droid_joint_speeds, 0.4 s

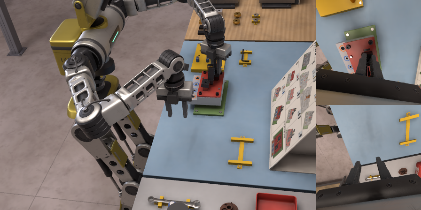R joints 97 64 -80 112 -81 104 -41, 395 -280 1079, 0 0 -100, 100 1 0, 40. L joints 95 23 -95 86 -85 88 -52, 480 76 1000, 0 0 -100, 91 -42 0, 11. Torso joints 441. Base. Camera 670 -1291 2017, -24 72 -65, 97 22 -12

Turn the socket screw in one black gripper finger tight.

[0.00, 0.00, 0.00, 0.00, 0.00, 0.00, 0.00, 0.63, -0.05, -0.03, 0.07, -0.03, -0.06, 0.04, -2.06, 1.00, 0.000, 0.000, 0.000, 0.000]
